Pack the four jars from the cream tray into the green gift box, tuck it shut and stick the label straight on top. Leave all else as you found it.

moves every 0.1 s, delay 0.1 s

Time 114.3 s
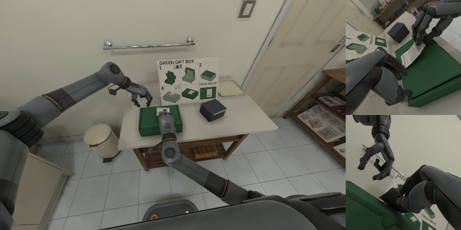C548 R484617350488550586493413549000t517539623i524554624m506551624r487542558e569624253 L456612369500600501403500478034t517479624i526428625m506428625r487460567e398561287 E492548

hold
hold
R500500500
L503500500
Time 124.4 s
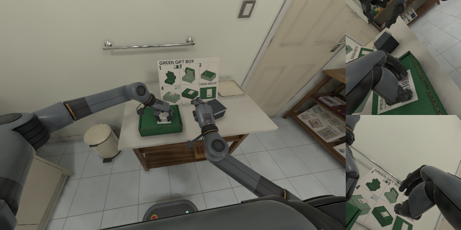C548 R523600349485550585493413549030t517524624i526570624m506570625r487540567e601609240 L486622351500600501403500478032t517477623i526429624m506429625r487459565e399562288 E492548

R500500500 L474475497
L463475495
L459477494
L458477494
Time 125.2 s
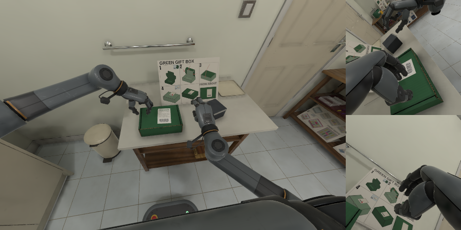C548 R523600349485550585493413549030t517524624i526570624m506570625r487540567e601609240 L459603347500600501403501478033t517478623i526429624m506428625r487460566e384554274 E492548

hold
hold
hold
hold
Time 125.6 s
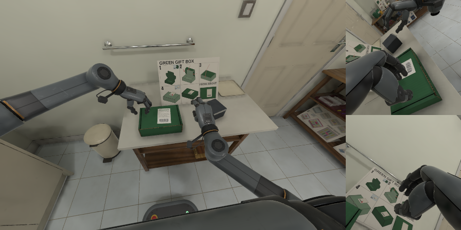C548 R523600349485550585493413549030t517524624i526570624m506570625r487540567e601609240 L459603347500600500402500478033t517478623i526429624m506428625r487460566e384554274 E492548

R500499499
hold
R500500499 L500500500
hold
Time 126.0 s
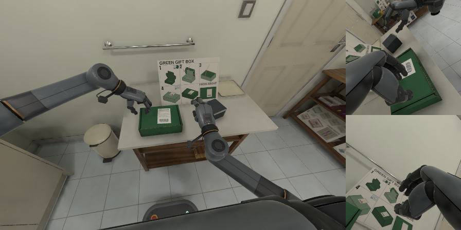C548 R523600348485550585493413549030t517524624i526570624m506570625r487540567e601609240 L459603347500600500402500478033t517478623i526429624m506428625r487460566e384554274 E492548

hold
hold
hold
hold
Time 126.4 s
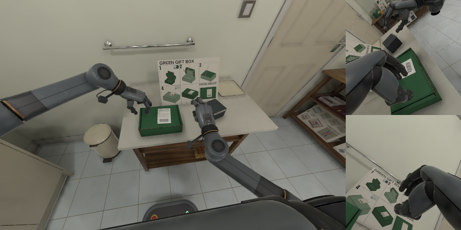C548 R523600348485550585493413549030t517524624i526570624m506570625r487540567e601609240 L459603347500600500402500478033t517478623i526429624m506428625r487460566e384554274 E492548

hold
hold
hold
hold
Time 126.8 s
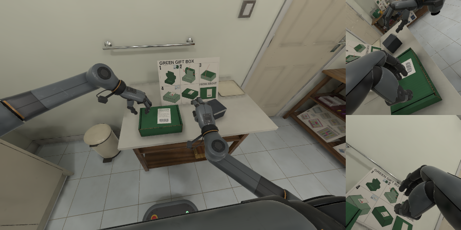C548 R523600348485550585493413549030t517524624i526570624m506570625r487540567e601609240 L459603347500600500402500478033t517478623i526429624m506428625r487460566e384554274 E492548

done
